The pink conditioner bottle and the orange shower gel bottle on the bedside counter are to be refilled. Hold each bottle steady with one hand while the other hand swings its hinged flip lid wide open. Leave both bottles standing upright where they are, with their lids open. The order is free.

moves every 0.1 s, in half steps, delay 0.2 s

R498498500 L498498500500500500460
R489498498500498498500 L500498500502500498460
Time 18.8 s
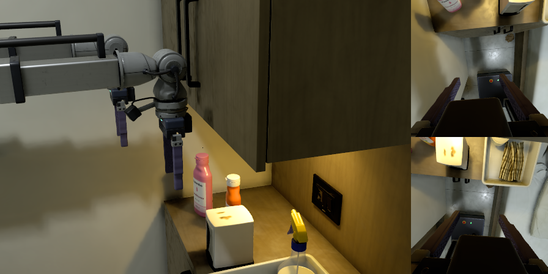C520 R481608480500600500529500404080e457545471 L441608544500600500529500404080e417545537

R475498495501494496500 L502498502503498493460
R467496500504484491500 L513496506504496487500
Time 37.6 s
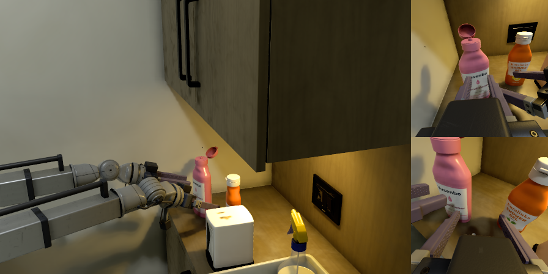C520 R497669565560550563572500431080e440637510 L484655577592529525526500403032e403637551

R509514462495536507500 L529466462503538485500
R507514460495534507500 L531458461501538482500
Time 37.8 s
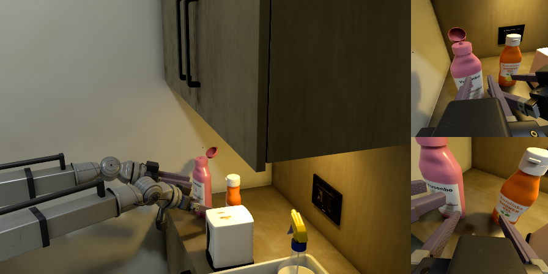C520 R498670561565553554564500423080e437637512 L486654574595526515515500401032e404637554

R505514462495532507500 L529454462500536480500
R504512467497530507500 L530452466498532480500
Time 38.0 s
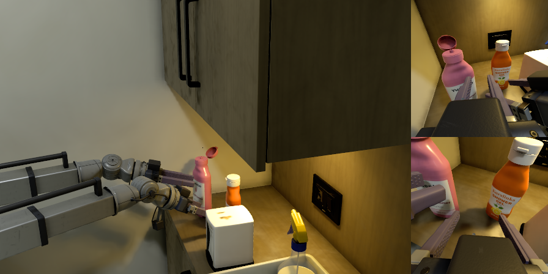C520 R499672557570556545554500416080e436637513 L489651570598522502502500400032e406637558

R505510473497526507500 L529456472498528480500
R504506479499520504500 L527464483497522484500
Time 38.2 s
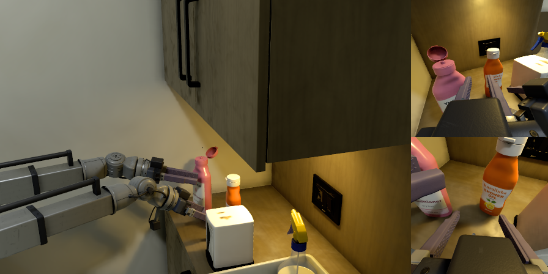C520 R500673554573558537545500411080e435637515 L492646567598515490490500400032e409637561

R504504487498512502500 L522472490498516488500
R503502493498506502500 L513484493
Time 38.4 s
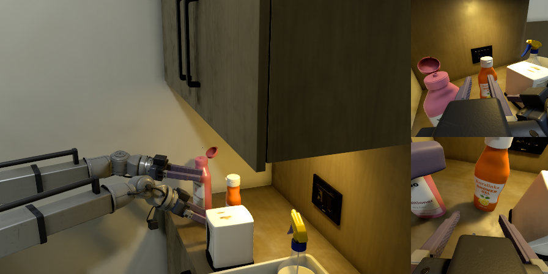C520 R500675551574560530538500407080e435637516 L495643564598509482482500402032e413637564

L505492495
R500498498
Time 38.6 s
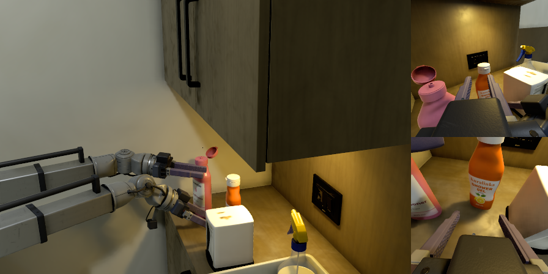C520 R501675550575561527534500406080e435637517 L497641564597505477477500403032e415637566

L500496498
hold
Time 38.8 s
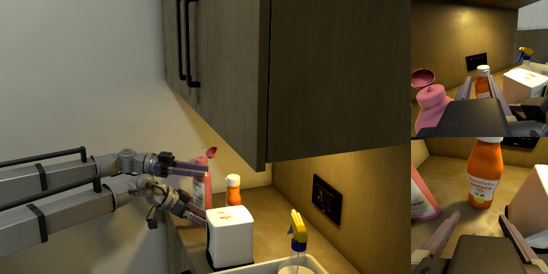C520 R501675550575561527534500406080e435637517 L497640563597505477477500403032e415637565

R508496500 L502496500
R523496506502498500500 L506498497
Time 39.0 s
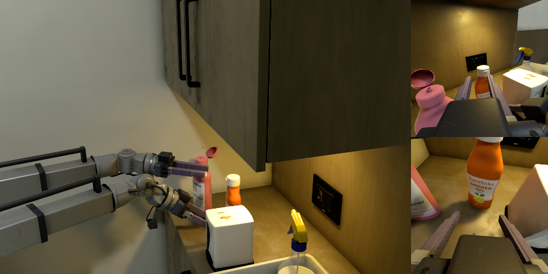C520 R501675550575561527534500406080e435637517 L497640563597505477477500403032e415637565

R541496513 L511498496
R554496518500496498500 L517498495
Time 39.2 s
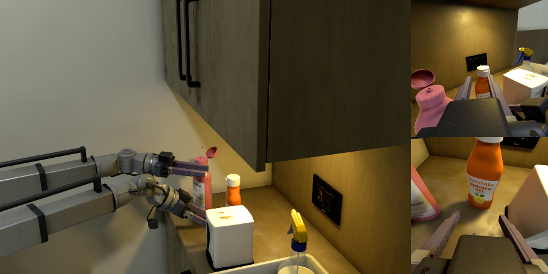C520 R503675551575561527534500406080e437637517 L498640563597505477477500403032e415637565

R559496521500494498500 L520496496
R557496520 L520496496
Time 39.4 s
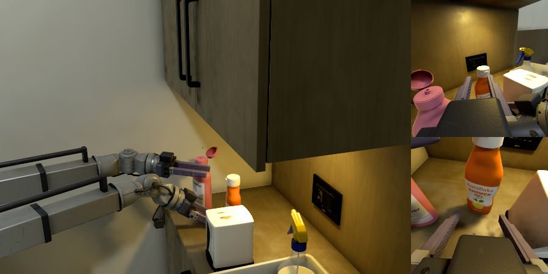C520 R508675552574561528535500406080e442637519 L500640563597505477477500403032e417637565

R548496515500496500460 L517496495
R533496512500496500460 L515496495
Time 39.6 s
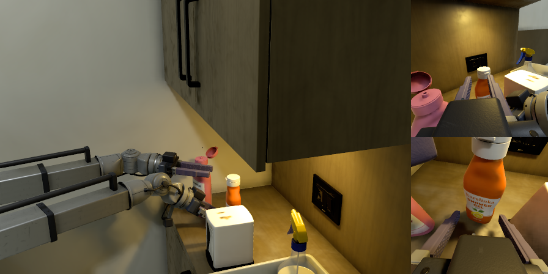C520 R514675555574560530537500407080e448637520 L502640563597505477477500403032e419637565

R520496508500498500460 L509496496
L504496497
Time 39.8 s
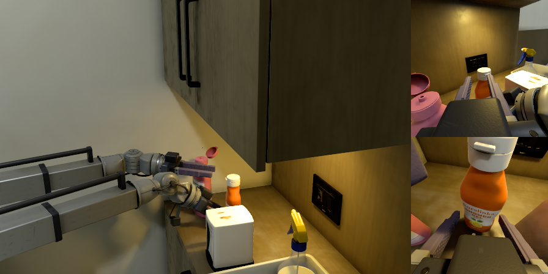C520 R518675556574560530538500408080e452637521 L503640562597505477477500403032e420637565

R502496500500500500460
R500496498500500500460
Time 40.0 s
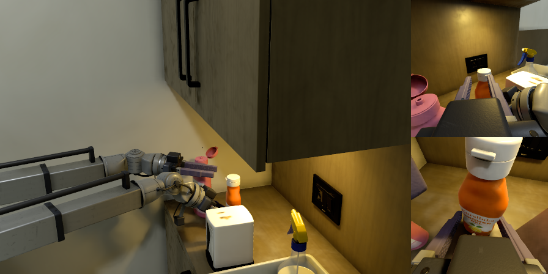C520 R519675557574560531538500408063e453637522 L504640562597505477477500403032e421637565

R500496498500500500490
R498496498500500500490
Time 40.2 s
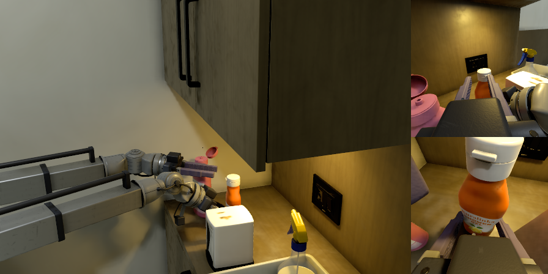C520 R519675556574560531538500408063e453637522 L504640562597505477477500403032e421637565

R498496500500500500490
hold
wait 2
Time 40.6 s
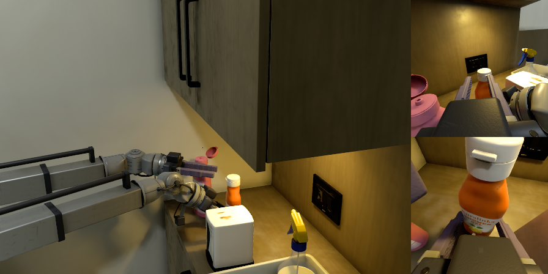C520 R519675557574560530538500408063e453637522 L504640562597505477477500403032e421637565

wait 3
L506504499500500502500
L514512497503500506500
L520520496504500509500
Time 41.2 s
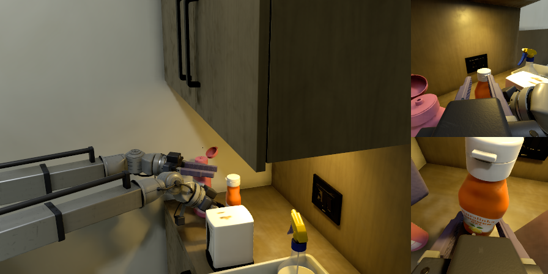C520 R519675557574560530538500408063e453637522 L504640562597505477477500403032e421637565

L522522496502500512500
L522520496502500510500
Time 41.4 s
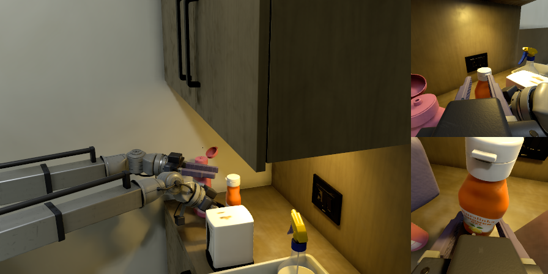C520 R519675557574560531538500408063e453637522 L506642562597507477477500403032e423637565

L524512496501500508500
L522504496
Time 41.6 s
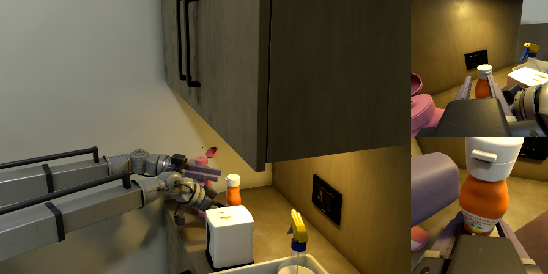C520 R519675557574560531538500408063e453637522 L508644562597511477477500403032e426637565

L518500497
L511498496
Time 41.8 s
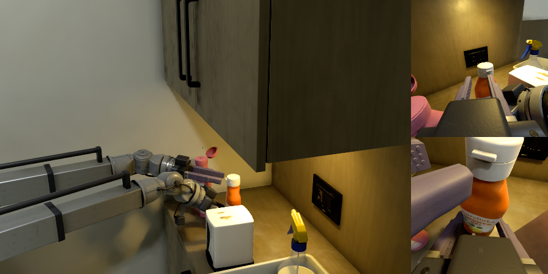C520 R519675557574560531538500408063e453637522 L510646562596513477477500403032e428637565

L506496497
L502492498500500498500
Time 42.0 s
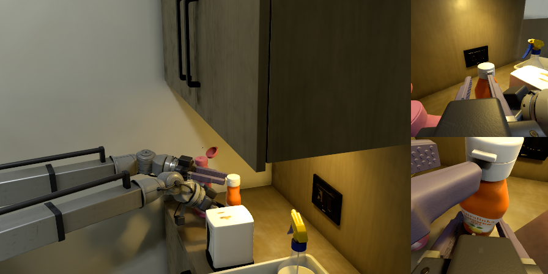C520 R519675557574560531538500408063e453637522 L512646561596514477477500403032e430637565

L500488500499500496500
L500482498499500494500
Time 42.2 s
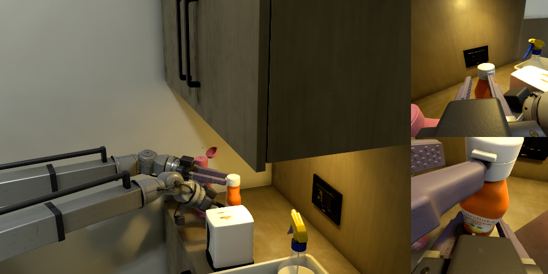C520 R519675557574560531538500408063e453637522 L513646561596514477477500403032e430637564

L500478498499500492500
L502474498498500490500
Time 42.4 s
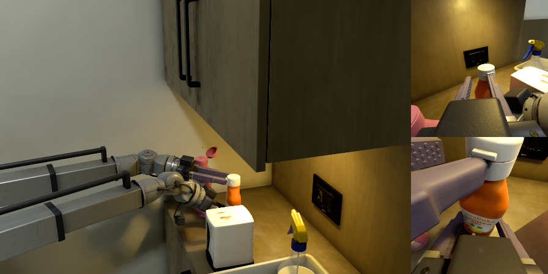C520 R519675557574560531538500408063e453637522 L513645561596512477477500403032e430637565

L504472499498500488500
L510470500498498488500
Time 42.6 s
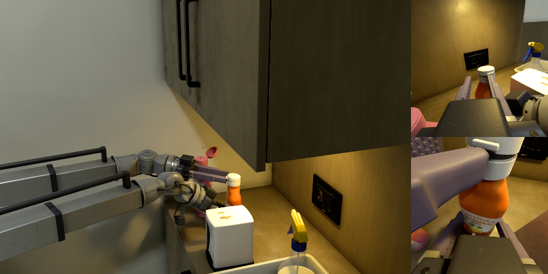C520 R519675557574560531538500408063e453637522 L513643561597509477477500403032e430637565

L516470499498498488500
L526474497498496488500
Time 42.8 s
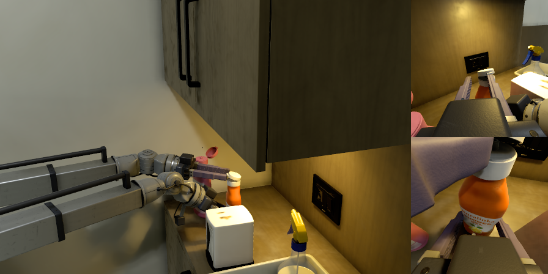C520 R519675557574560531538500408063e453637522 L514641561597506477477500403032e431637565

L534478498498494490500
L540486496499492494500
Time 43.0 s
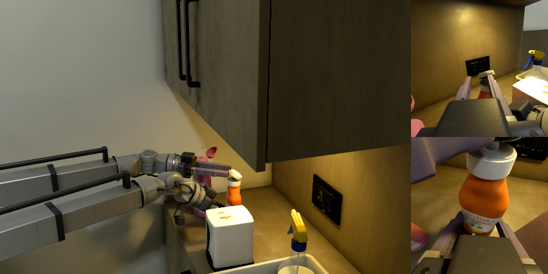C520 R519675557574560531538500408063e453637522 L516638561597502478478500403032e433637564

L542494496500492498500
L540500498500494502500
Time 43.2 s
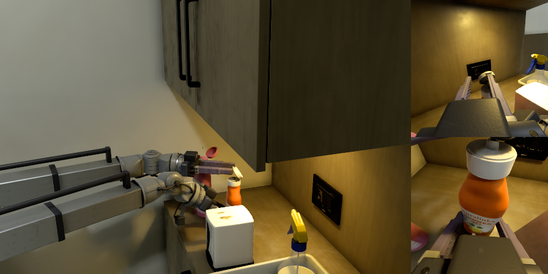C520 R519675557574560531538500408063e453637522 L519637561598499480480500402032e436637563

L535502502500496502500
L520500500
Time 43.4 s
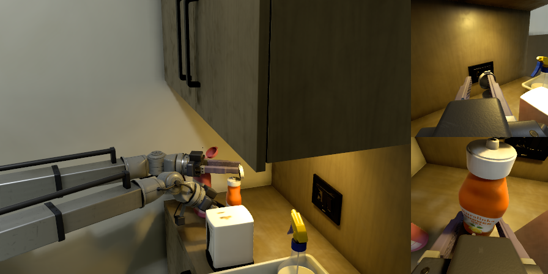C520 R519675557574560531538500408063e453637522 L524637561598499482482500402032e440637562

L506498499500498500500
hold
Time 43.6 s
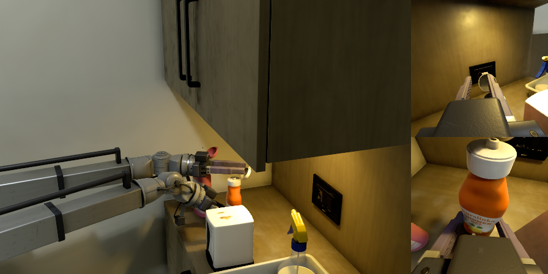C520 R519675557574560531538500408063e453637522 L527637561599500483483500401032e443637562

hold
hold
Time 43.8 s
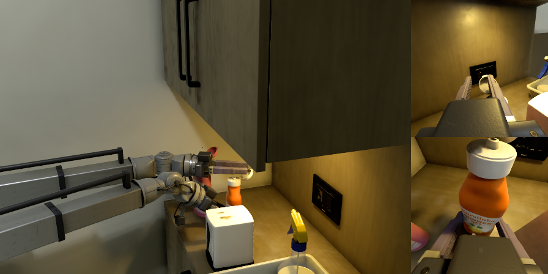C520 R519675557574560531538500408063e453637522 L527637561599500484484500401032e443637561

R498498498500500500518 L491496498
L482496499500502500500
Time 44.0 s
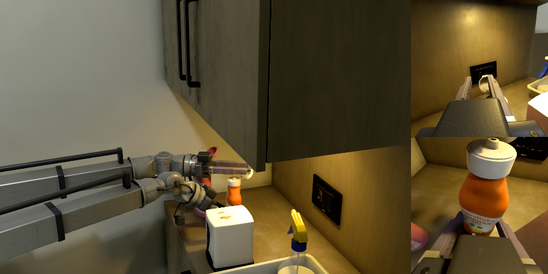C520 R519675557574560531538500408063e453637522 L527637561599500484484500401032e442637561

L469496500500504500500
L460496502500504500500
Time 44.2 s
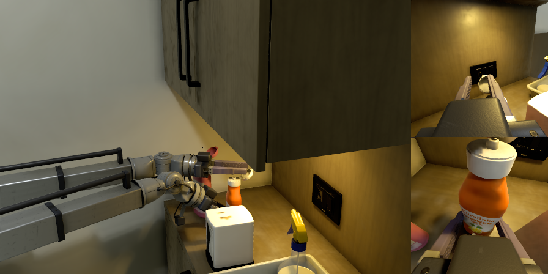C520 R519675557574560531538500408063e453637522 L526637561599500484484500401032e441637561

L453496501500504500500
R500496498 L451496501500504500500
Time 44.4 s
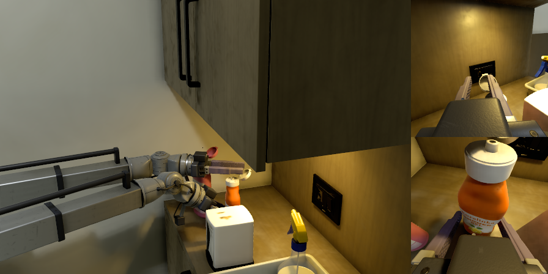C520 R519675557574560530538500408080e453637522 L523637561598500482482500402032e438637562

L453498501500506500500
R497496496 L457498498
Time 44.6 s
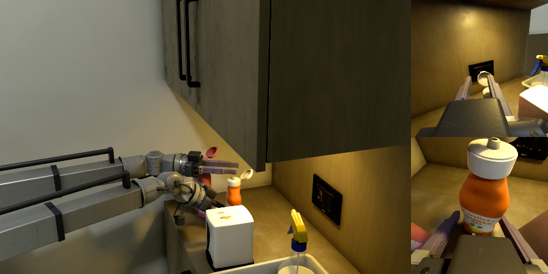C520 R519675557574560530538500408080e453637522 L518637562598500481481500402032e434637563

R482498491 L464498501500504500500
R465498486500502500500 L469496500
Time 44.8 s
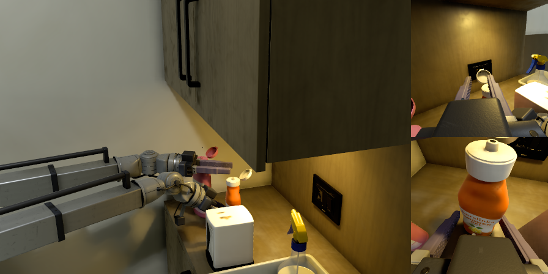C520 R519675556574560531538500408080e453637522 L514637562598500479479500402032e430637564

R445496480500504500500 L467496500500504500500
R432496474500506500500 L460496495500504500540
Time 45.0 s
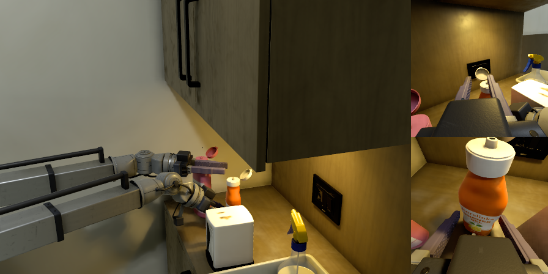C520 R516675555574561530538500408080e450637521 L511637562598500478478500402032e427637564

R417498469 L441498479500504500540
R405498469500500500500 L425498459500502500540
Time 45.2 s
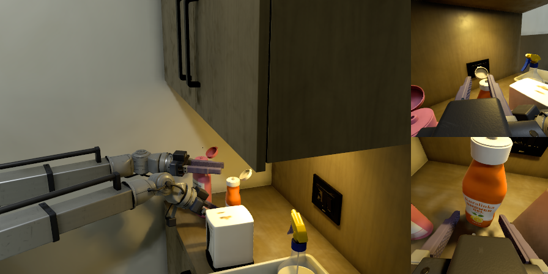C520 R509675553574560529536500407080e443637519 L507637562597500477477500403032e424637565

R402498466 L426496453502502500540
R413496462500500500500 L443496460502500500540
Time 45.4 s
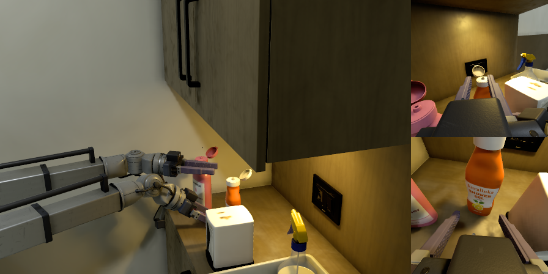C520 R500675550574561529536500407080e435637516 L500637558597500476476500403032e417637562

R437498467 L470498471500500500540
R457498480 L488498480500498500532
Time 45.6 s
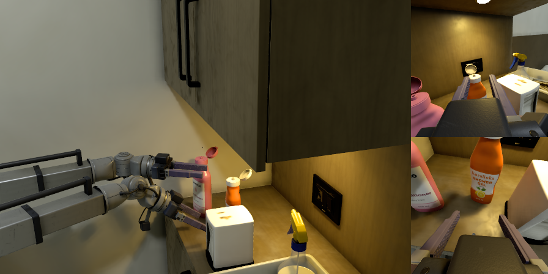C520 R492675547574560529536500407080e426637512 L494637554597500476476501403048e411637558

R478498492 L500498490
L501498496500500500500
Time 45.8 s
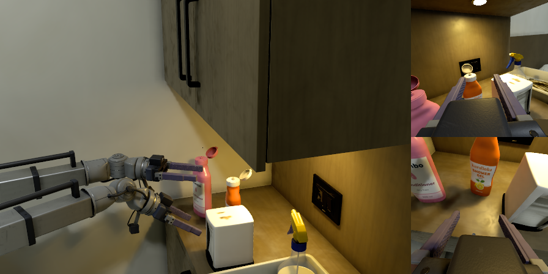C520 R487675544574560529536500407080e422637510 L492637552597500477477500403066e409637556

R500498498
hold
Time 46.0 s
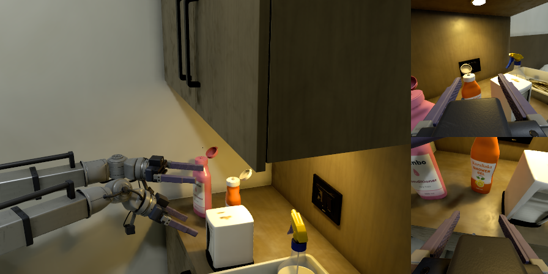C520 R486675544574560529536500407080e421637509 L493637552597500477477500403080e409637555

hold
hold
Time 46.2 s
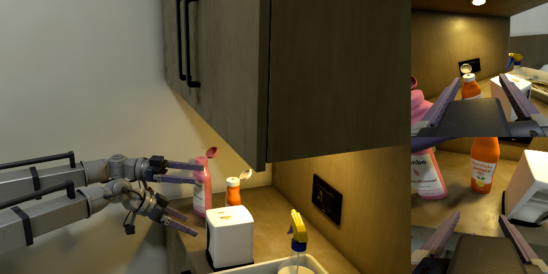C520 R486675544574560529536500407080e421637509 L493637552597500477477500403080e410637555

hold
hold
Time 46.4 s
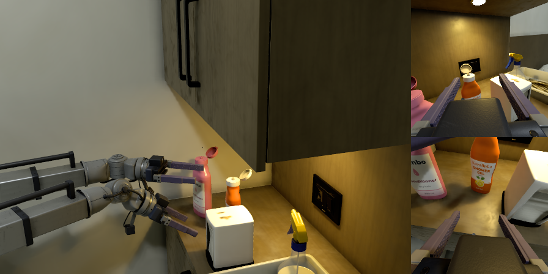C520 R486675544574560529536500407080e421637509 L493637552597500477477500403080e410637555

hold
hold
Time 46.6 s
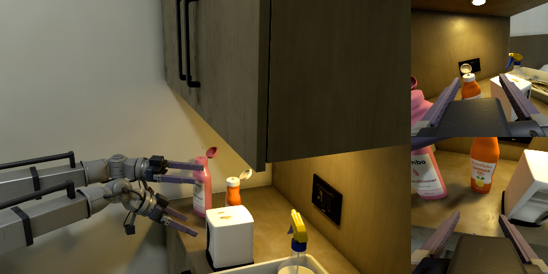C520 R486675544574560529536500407080e421637509 L493637552597500477477500403080e410637555

hold
hold
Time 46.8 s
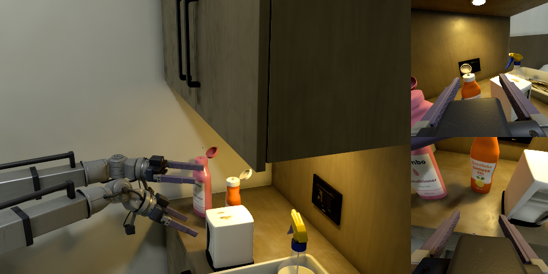C520 R486675544574560529536500407080e421637509 L493637552597500477477500403080e410637555

hold
hold
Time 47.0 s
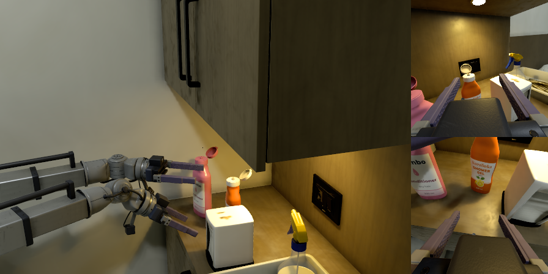C520 R486675544574560529536500407080e421637509 L493637552597500477477500403080e410637555

done
